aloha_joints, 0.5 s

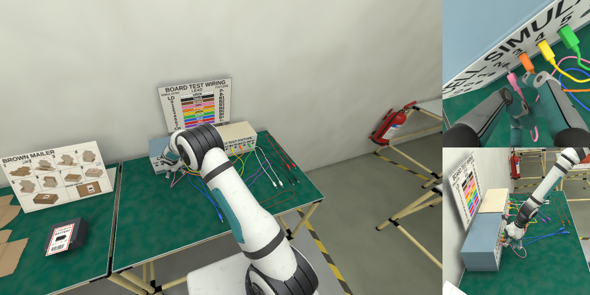R joints -19 53 85 -38 15 -127, 766 205 937, 52 1 -85, -85 -3 -52, 39, tips 0 28 100, 11 -2 144, 16 22 109, -16 22 108, -11 -2 144. Torso joints 780. Base. Camera 22 162 1731, 69 -24 -68, -32 -95 0
[-0.336, 0.928, 1.478, -0.671, 0.257, -2.224, 0.25, 0.000, 0.028, 0.100, 0.011, -0.002, 0.144, 0.016, 0.022, 0.109, -0.016, 0.022, 0.108, -0.011, -0.002, 0.144, 0.780, 0.000, 0.000, 0.000]

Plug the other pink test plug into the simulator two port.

[-0.327, 0.967, 1.402, -0.580, 0.284, -2.325, 0.25, 0.000, 0.029, 0.100, 0.000, 0.000, 0.137, 0.016, 0.022, 0.109, -0.016, 0.022, 0.108, 0.000, 0.000, 0.137, 0.780, 0.000, 0.000, 0.000]
